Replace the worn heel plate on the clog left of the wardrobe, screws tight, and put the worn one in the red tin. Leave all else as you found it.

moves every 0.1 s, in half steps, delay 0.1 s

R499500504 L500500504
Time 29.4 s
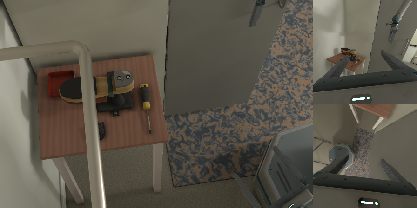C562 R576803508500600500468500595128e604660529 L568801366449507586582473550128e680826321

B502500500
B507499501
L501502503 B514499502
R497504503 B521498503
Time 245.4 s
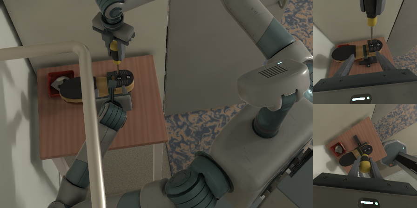C562 R464812467499600500583501444031e544747497 L456842450489568573599500515085e428831332

R503488499500418500500
R503492499500376500500e497520503
R504496500500358500500e495522502
R504498500500352500500
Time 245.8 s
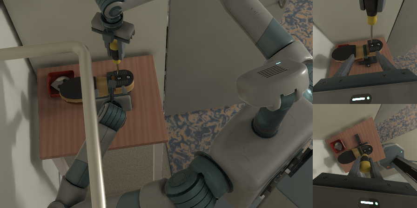C562 R463811466499600500595501469031e543748497 L456842450489568573599500515085e428831332

R504500500500350500500e492518499
R504498500500348500500
R502496501500348500500
R504498500500348500500
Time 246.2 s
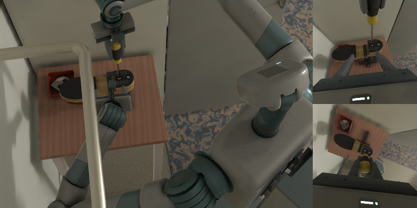C562 R463811466500600499588500547031e543751497 L456842450489568573599500515085e428831332

R504498500500348500500e494522500
R504498500500348500500
R503498499502348501500e494512498
R503498499502348501500
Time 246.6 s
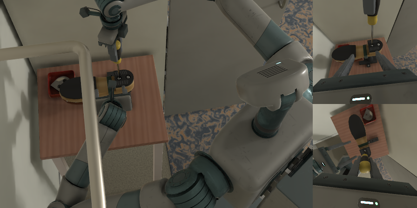C562 R464811467500600499525501597031e542754497 L456842450489568573599500515085e428831332

R503498499500348500500
R504498500500346500500e494512498
R504498501500348500500
R504498501499348502500
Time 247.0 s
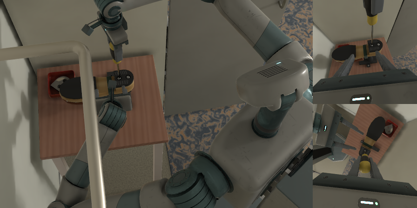C562 R463811466501600500445500584031e541756497 L456842450489568573599500515085e428831332

R502496501499348502500
R503498499500348500500e496512499
R503498499502348501500
R504498500502348501500
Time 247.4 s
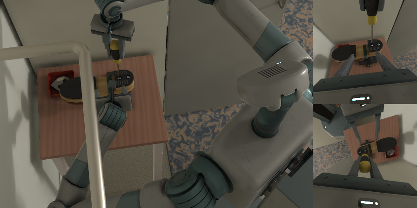C562 R463811467500600500401500516031e541758497 L456842450489568573599500515085e428831332

R504498500500348500500e498508499
R504498500500348500500
R502498501500354500500
R502504501499394502500
